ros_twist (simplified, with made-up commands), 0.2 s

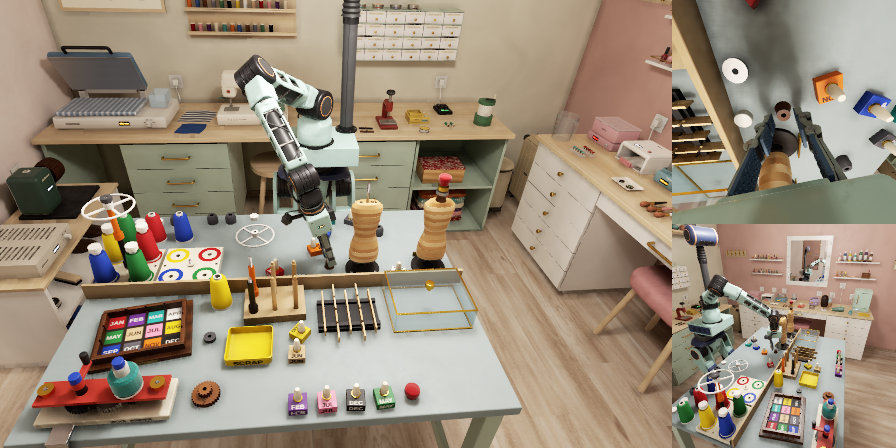R 550 16 904, -6 25 -97, -97 -23 1, 35. Base. Camera 1508 -73 1683, -82 9 -57, 9 100 3

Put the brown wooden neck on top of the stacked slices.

twist: {linear: {x: 0.002, y: 0.002, z: -0.054}, angular: {x: 0.00, y: 0.00, z: 0.00}}
gripper: {position: 0.035}
cmd_vel: {linear: {x: 0.000, y: 0.000}, angular: {z: 0.00}}
